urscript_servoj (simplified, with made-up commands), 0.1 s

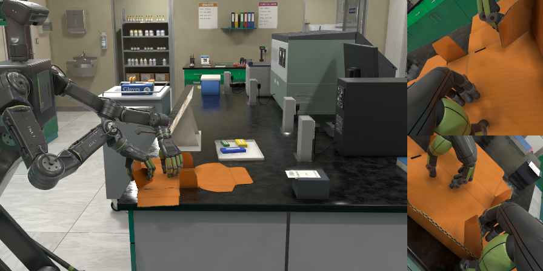R joints 31 35 -53 118 17 -79 50, 448 -109 49, 4 2 -100, 98 17 4, 44, tips 15 19 125, 20 78 126, 4 76 125, -12 76 122, -28 78 109. L joints 53 19 -61 69 71 -56 -30, 549 22 17, 0 -1 -100, -41 91 -1, 36, tips 16 -23 123, 20 -73 125, 4 -74 125, -12 -76 122, -27 -78 109. Torso joints 441. Base. Camera 568 -1660 600, 8 97 -25, 100 -8 -1
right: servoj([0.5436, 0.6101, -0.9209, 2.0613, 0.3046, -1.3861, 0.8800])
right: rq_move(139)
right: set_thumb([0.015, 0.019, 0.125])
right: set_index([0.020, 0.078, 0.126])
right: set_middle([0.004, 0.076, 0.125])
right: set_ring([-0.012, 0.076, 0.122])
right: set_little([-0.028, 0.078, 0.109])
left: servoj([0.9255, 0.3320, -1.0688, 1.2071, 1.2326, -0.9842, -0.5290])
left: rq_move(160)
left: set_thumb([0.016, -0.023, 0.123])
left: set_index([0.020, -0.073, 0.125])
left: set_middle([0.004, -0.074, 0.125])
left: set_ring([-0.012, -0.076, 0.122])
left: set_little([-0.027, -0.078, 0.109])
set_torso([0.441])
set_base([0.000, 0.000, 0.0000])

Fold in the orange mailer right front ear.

right: servoj([0.5443, 0.5825, -0.9350, 2.0670, 0.2848, -1.4134, 0.8900])
right: rq_move(240)
right: set_thumb([0.017, 0.050, 0.115])
right: set_index([0.020, 0.061, 0.122])
right: set_middle([0.004, 0.068, 0.123])
right: set_ring([-0.012, 0.072, 0.122])
right: set_little([-0.028, 0.075, 0.109])
left: servoj([0.9083, 0.3318, -1.0734, 1.1911, 1.2328, -0.9711, -0.5465])
left: rq_move(149)
left: set_thumb([0.015, -0.020, 0.124])
left: set_index([0.021, -0.074, 0.125])
left: set_middle([0.004, -0.075, 0.126])
set_base([0.000, 0.000, 0.0002])
